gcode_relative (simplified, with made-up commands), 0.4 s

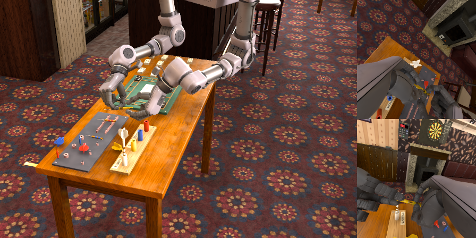R 430 -20 190, 15 46 -88, 98 4 19, 0, tips 15 37 108, 21 54 110, 5 45 63, -12 43 56, -28 40 51. L 410 25 213, 41 -84 -34, -42 -51 75, 17, tips 15 -31 124, 22 -63 125, 5 -63 125, -11 -41 63, -27 -38 57. Base. Camera 1217 1006 940, -63 -58 -52, -69 73 2

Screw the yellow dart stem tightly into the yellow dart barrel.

T2 G91 G1 X1.7 Y-0.1 Z-2.6 A-13.7 B39.9 C8.2 S17.8
T2 M100 (ring) 0.1 0.4 1.0
